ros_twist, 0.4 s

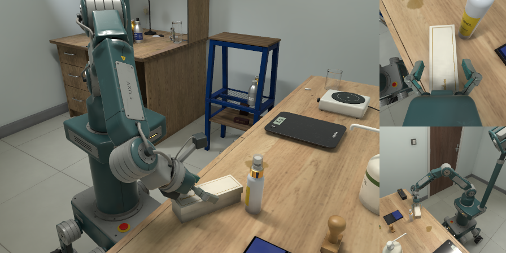R 576 -112 906, 24 74 -62, 95 -31 0, 70. Camera 952 -548 1355, -62 64 -45, 72 70 -1

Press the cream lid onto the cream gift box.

twist: {linear: {x: -0.024, y: -0.073, z: 0.131}, angular: {x: 0.05, y: -0.02, z: 0.00}}
gripper: {position: 0.070}
